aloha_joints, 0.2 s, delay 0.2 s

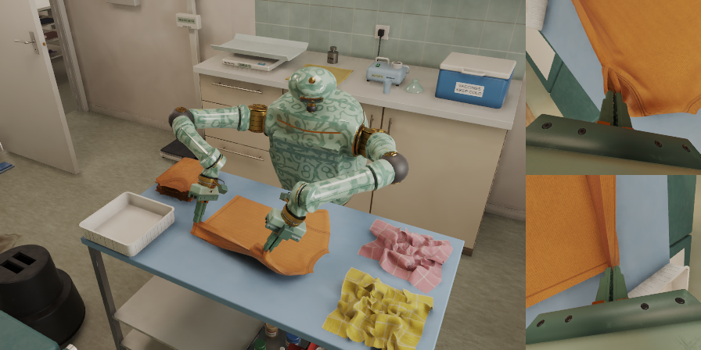R joints 121 46 -105 113 -138 86 -39, 610 -210 46, 50 -4 -87, 86 -7 50, 2. L joints 126 30 -109 76 -78 66 -131, 682 109 103, 24 -45 -86, -42 75 -51, 3. Torso joints 166. Base. Camera 1601 619 1001, -74 -42 -52, -49 87 -2
[2.193, 0.525, -1.911, 1.323, -1.365, 1.144, -2.278, 0.03, 2.104, 0.806, -1.841, 1.967, -2.409, 1.495, -0.676, 0.02, 0.166, 0.000, 0.000, 0.000]

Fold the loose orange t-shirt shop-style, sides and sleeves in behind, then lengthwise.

[2.169, 0.549, -1.919, 1.376, -1.389, 1.091, -2.235, 0.04, 2.097, 0.809, -1.844, 1.976, -2.421, 1.491, -0.664, 0.03, 0.166, 0.000, 0.000, 0.000]
